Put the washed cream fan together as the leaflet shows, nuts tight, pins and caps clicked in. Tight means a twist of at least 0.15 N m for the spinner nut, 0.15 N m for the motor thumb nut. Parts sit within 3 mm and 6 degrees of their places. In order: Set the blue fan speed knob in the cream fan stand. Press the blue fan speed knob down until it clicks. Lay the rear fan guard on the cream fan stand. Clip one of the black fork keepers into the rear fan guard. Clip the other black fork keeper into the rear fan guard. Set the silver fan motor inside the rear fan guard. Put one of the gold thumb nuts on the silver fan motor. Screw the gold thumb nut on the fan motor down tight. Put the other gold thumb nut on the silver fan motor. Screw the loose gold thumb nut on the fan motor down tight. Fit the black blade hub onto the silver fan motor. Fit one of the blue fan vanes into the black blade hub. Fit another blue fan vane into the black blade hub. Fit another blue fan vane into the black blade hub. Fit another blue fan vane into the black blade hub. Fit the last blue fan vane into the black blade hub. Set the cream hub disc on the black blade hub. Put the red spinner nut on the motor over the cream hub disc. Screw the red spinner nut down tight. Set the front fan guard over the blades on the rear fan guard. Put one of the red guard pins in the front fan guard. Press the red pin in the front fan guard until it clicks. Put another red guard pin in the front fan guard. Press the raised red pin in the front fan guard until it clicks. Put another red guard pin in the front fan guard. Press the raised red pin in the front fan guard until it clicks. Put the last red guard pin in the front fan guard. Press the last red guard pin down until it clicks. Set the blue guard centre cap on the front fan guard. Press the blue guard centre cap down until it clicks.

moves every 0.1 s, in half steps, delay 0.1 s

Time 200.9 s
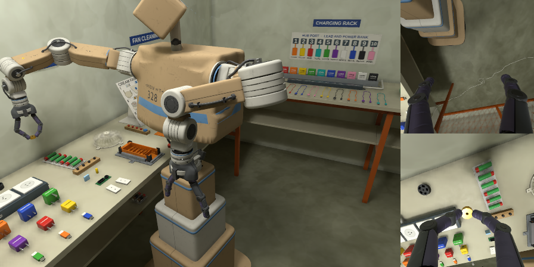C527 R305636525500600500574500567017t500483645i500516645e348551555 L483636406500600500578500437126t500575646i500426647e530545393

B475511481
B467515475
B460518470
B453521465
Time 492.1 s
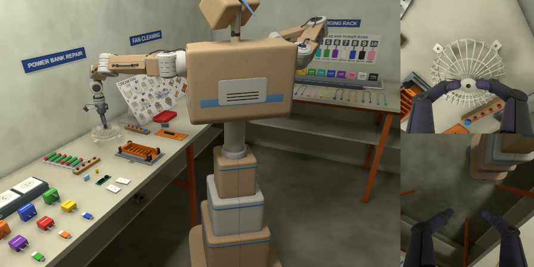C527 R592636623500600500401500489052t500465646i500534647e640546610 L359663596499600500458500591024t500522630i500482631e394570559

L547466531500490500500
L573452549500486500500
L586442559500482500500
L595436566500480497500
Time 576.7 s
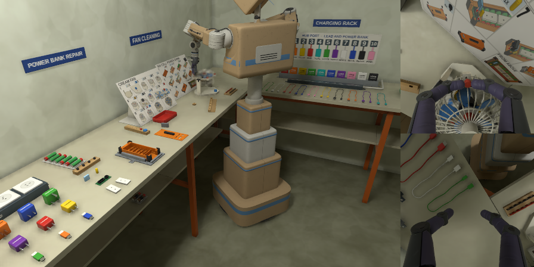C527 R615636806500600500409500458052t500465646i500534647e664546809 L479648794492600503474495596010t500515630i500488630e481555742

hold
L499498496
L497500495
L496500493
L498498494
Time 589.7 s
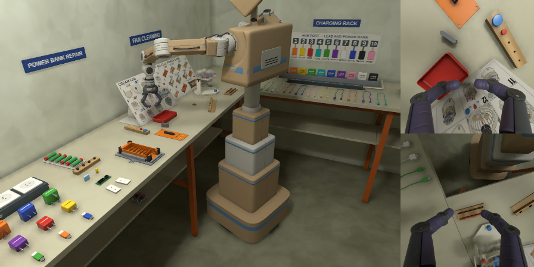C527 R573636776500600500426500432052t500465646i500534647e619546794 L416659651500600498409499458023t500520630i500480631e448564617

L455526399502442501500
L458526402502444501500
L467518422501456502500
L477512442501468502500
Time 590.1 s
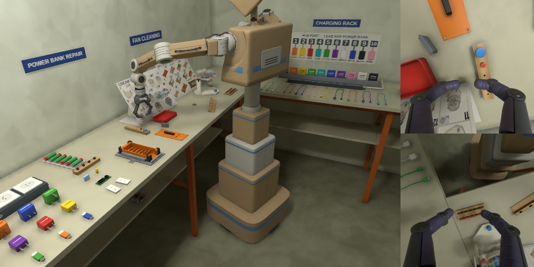C527 R573636776500600500426500432052t500465646i500534647e619546794 L406665629501600500435501424023t500520630i500480631e450569610

L489504470501482502500
hold
hold
hold
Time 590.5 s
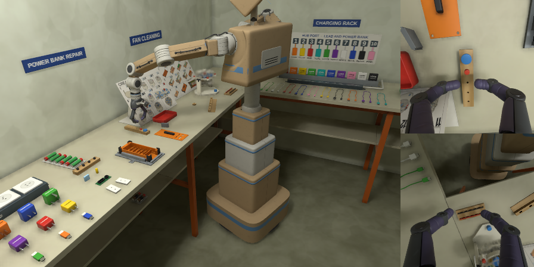C527 R573636776500600500426500432052t500465646i500534647e619546794 L402668621500600501448501415023t500520630i500480631e450571610

hold
hold
L504496501
L505496503
hold
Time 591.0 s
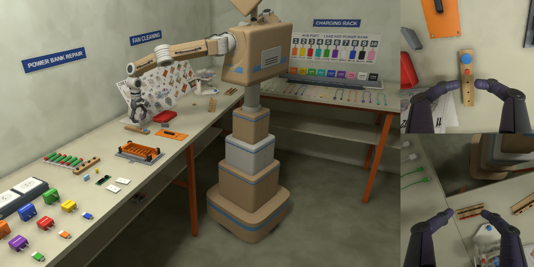C527 R573636776500600500426500432052t500465646i500534647e619545794 L402668622500600500448500415023t500520630i500480631e450571610

L504494501
hold
L504498499
L504514499
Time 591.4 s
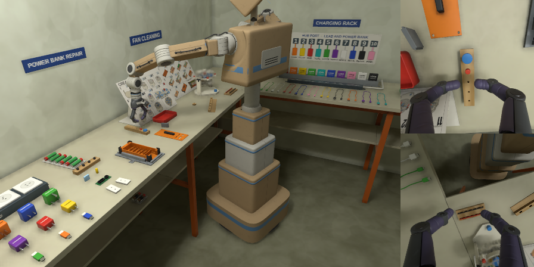C527 R573636776500600500426500432052t500465646i500534647e619545794 L402667622500600500448500415023t500520630i500480631e450571610

L504532501498500501500
L505544503
L504546501
L504540499
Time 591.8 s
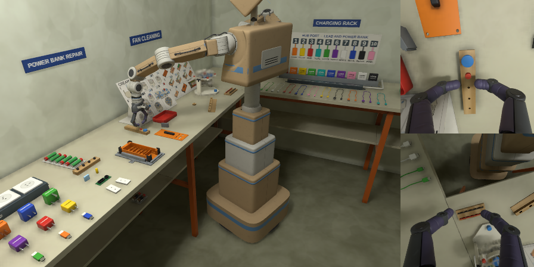C527 R573636776500600500426500432052t500465646i500534647e619545794 L402675622500600500448500415023t500520630i500480631e450575613

L504530499
L504514499
hold
hold
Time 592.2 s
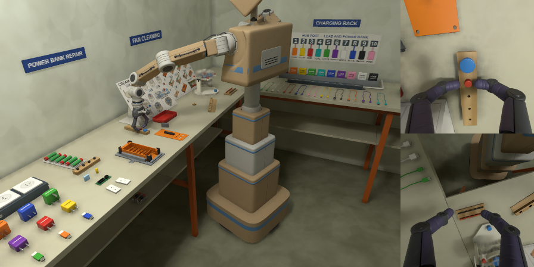C527 R573636776500600500426500432052t500465646i500534647e619545794 L403681622500600500448500415023t500520630i500480631e450580616

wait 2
L502498501
hold
L504498499
L504498499
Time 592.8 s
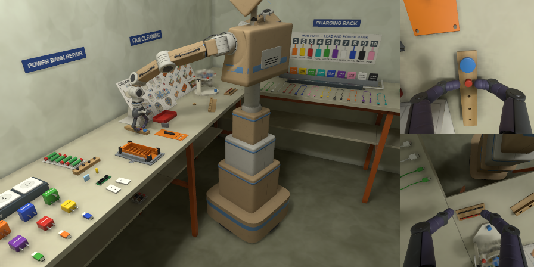C527 R573636776500600500426500432052t500465646i500534647e619545794 L402681622500600500448500415023t500520630i500480631e450581617

L504498499t500496500i500505500
hold
Lt500496500i500505500
L504498499t500497500i500505500
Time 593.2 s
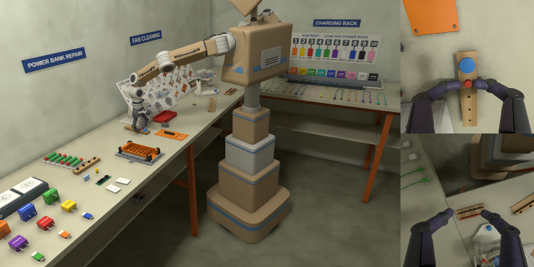C527 R573636776500600500426500432052t500465646i500534647e619545794 L402682622500600500448500415020t500518630i500482631e450581617

Lt500497500i500505500
L504498501t500497500
L504500501t500501500i500501500
Lt500499499i500503498
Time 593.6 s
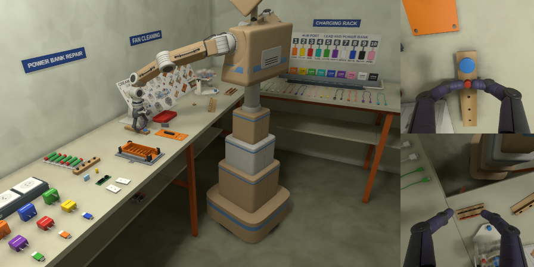C527 R573636776500600500426500432052t500465646i500534647e618545794 L402682622500600500448500415011t500515630i500487631e450581617

Lt500498498i500505497
L504498499
Lt500497499i500506498
hold
L506498500t500498499i500503499
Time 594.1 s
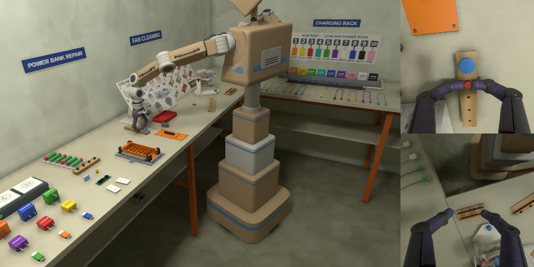C527 R573636776500600500426500432052t500465646i500534647e618545794 L402682622500600500448500415010t500515629i500488630e450581617

Li500504499
hold
L504498499t500497499i500505498
hold
Lt500496499
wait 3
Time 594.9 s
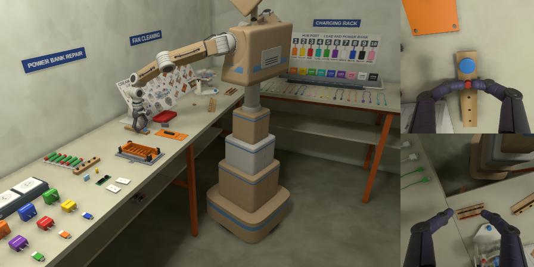C527 R573636776500600500426500432052t500465646i500534647e618545794 L402682622500600500448500415009t500515629i500489630e450581617

hold
L504482499
L504468499
L504460501t500497499
L506462500t500499499i500503499
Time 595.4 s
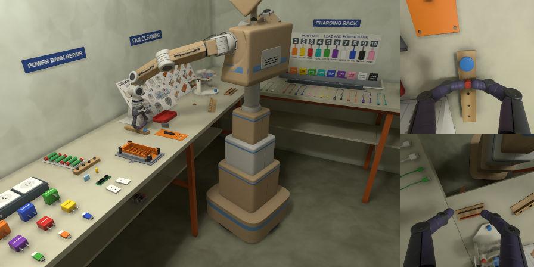C527 R573636776500600500426500432052t500465646i500534647e618545794 L402678622500600500448500415009t500514630i500488630e450579615

L506474500
hold
hold
hold
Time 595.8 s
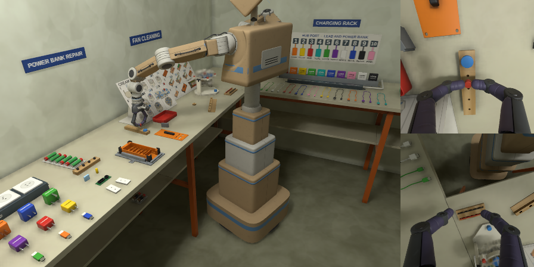C527 R573636776500600500426500432052t500465646i500534647e619545794 L403674622500600500448500415010t500515630i500488630e450576613

L509486516500516500500
L516474535500536500500
L524464554500556500500
L529458565500570500500
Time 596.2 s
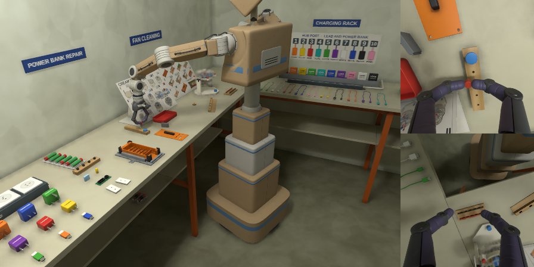C527 R573636776500600500426500432052t500465646i500534647e619545794 L404672627500600500434500425010t500515630i500488630e450574612

L530454568500574500500
L530454570500576500500
L531454572500578500500t500497499i500504498
L531454572499576498500
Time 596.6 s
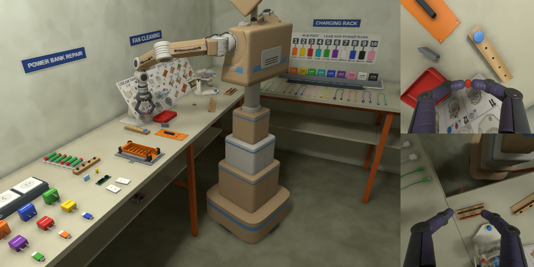C527 R573636776500600500426500432052t500465646i500534647e618545794 L409664639499600500407499463010t500515630i500488630e449567612

L531454572499576498500t500496499i500505498e492468540
L530454570499576498500t500496498i500506497e493466541
L530454570500576500500e497468542
L531454572500576500500e499468546
